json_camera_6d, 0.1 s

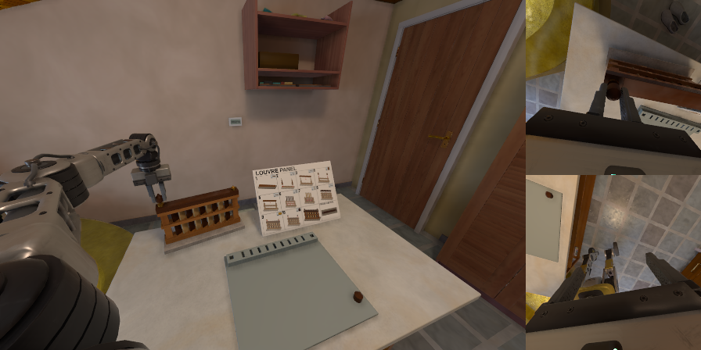R 347 161 61, 0 91 42, 78 27 -57, 110. L -387 86 654, 0 91 42, 90 -18 40, 23. Base. Head 39 25. Camera 583, 0 -91 -42
{"right": {"position": [0.347, 0.161, 0.061], "rotation": [0.629, -0.328, 0.705, 0.777, 0.267, -0.570], "gripper": 0.110}, "left": {"position": [-0.387, 0.086, 0.654], "rotation": [-0.441, -0.379, 0.813, 0.897, -0.184, 0.401], "gripper": 0.023}, "base": [0.000, 0.000, 0.000], "head": [0.681, 0.435]}

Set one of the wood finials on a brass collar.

{"right": {"position": [0.347, 0.161, 0.061], "rotation": [0.629, -0.328, 0.705, 0.777, 0.267, -0.570], "gripper": 0.110}, "left": {"position": [-0.387, 0.091, 0.657], "rotation": [-0.442, -0.380, 0.813, 0.897, -0.184, 0.401], "gripper": 0.019}, "base": [0.000, 0.000, 0.000], "head": [0.680, 0.435]}
